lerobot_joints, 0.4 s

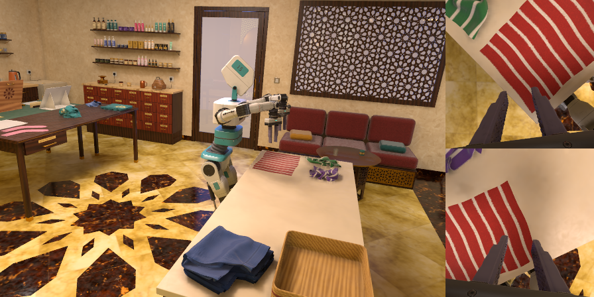R joints 119 46 -103 111 -74 91 -81, 429 -203 232, 8 -4 -100, -60 -80 -2, 42. L joints 103 48 -85 108 100 -98 25, 442 201 231, 8 -3 -100, -60 -80 -3, 42. Torso joints 346. Base. Camera 716 -2445 857, -27 91 -30, 95 30 5
{"right_j1.pos": 118.6, "right_j2.pos": 46.2, "right_j3.pos": -102.5, "right_j4.pos": 110.8, "right_j5.pos": -73.9, "right_j6.pos": 90.7, "right_j7.pos": -80.7, "right_grip.pos": 33, "left_j1.pos": 103.4, "left_j2.pos": 47.9, "left_j3.pos": -84.5, "left_j4.pos": 108.1, "left_j5.pos": 100.0, "left_j6.pos": -97.9, "left_j7.pos": 24.6, "left_grip.pos": 33, "t1.pos": 345.8, "forward.pos": 0.0, "left.pos": 0.0, "turn_left.pos": 0.0}

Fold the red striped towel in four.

{"right_j1.pos": 114.8, "right_j2.pos": 46.0, "right_j3.pos": -105.3, "right_j4.pos": 109.5, "right_j5.pos": -75.7, "right_j6.pos": 87.3, "right_j7.pos": -66.3, "right_grip.pos": 33, "left_j1.pos": 99.9, "left_j2.pos": 48.0, "left_j3.pos": -87.4, "left_j4.pos": 105.8, "left_j5.pos": 97.7, "left_j6.pos": -95.5, "left_j7.pos": 5.6, "left_grip.pos": 33, "t1.pos": 345.3, "forward.pos": 0.0, "left.pos": 0.0, "turn_left.pos": 0.0}
